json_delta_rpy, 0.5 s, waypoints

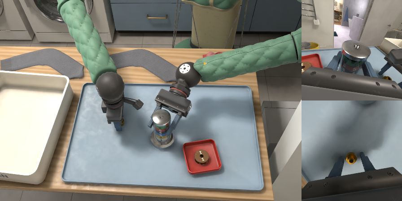R 935 -35 18, 0 0 -100, 92 40 0, 50. L 946 133 100, 96 -9 -26, -9 -100 0, 57. Camera 1428 386 1023, -50 -29 -82, -42 90 -6

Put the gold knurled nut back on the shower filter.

{"right": {"position": {"x": -0.2, "y": -0.7, "z": 0.1}, "rotation": {"roll": 0.0, "pitch": -0.2, "yaw": 0.0}, "grip": 0.18}, "left": {"position": {"x": -0.1, "y": 0.0, "z": 0.5}, "grip": 0.43}}
